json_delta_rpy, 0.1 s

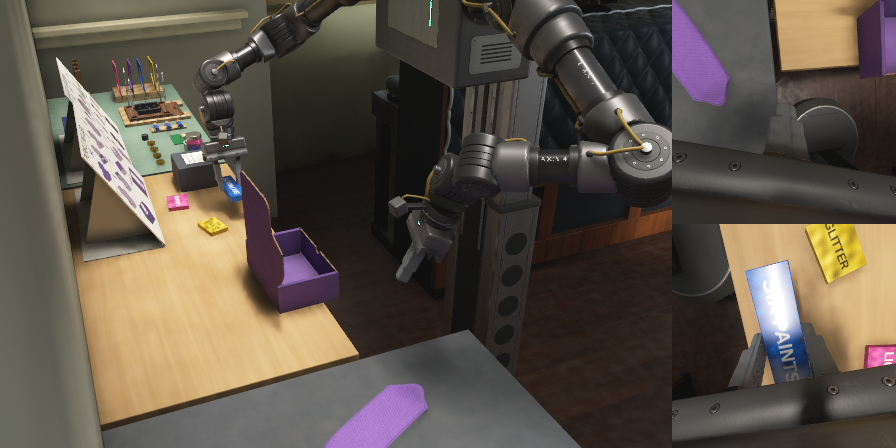R 452 -381 851, -2 28 -96, 100 5 0, 39. L 313 343 961, 37 -18 -91, -30 -95 6, 0. Base. Camera 832 1291 1650, -33 -81 -48, -92 38 -1

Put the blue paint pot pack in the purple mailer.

{"right": {"position": {"x": -0.4, "y": 0.3, "z": -0.7}, "grip": 0.28}}
